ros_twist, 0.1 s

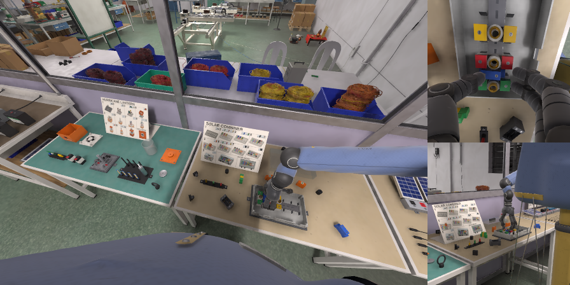R 471 -207 77, -1 0 -100, -100 1 1, 49, tips 0 -37 176, 15 35 178, -15 35 178. Base. Camera 131 12 904, 62 16 -77, 24 -97 0

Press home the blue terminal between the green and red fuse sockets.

twist: {linear: {x: -0.074, y: 0.000, z: -0.016}, angular: {x: 0.00, y: 0.00, z: 0.00}}
gripper: {position: 0.049}
thumb: {thumb_x: 0.000, thumb_y: 0.000, thumb_z: 0.000}
index: {index_x: 0.000, index_y: 0.000, index_z: 0.000}
middle: {middle_x: 0.000, middle_y: 0.000, middle_z: 0.000}
cmd_vel: {linear: {x: 0.000, y: 0.000}, angular: {z: 0.00}}
